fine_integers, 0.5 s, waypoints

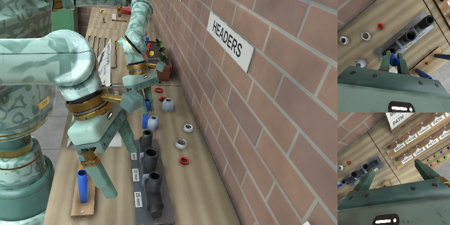R 518 -326 305, 43 -1 -90, 0 -100 1, 110. L 471 71 184, 35 -21 -91, -50 -87 0, 19. Base. Camera 630 -683 672, -10 84 -54, 97 19 12
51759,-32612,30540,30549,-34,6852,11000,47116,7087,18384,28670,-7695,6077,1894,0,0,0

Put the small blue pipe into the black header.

51815,-32659,30493,30556,-35,6846,11000,48622,6188,14269,28652,-7539,6122,907,-2,-21,-1
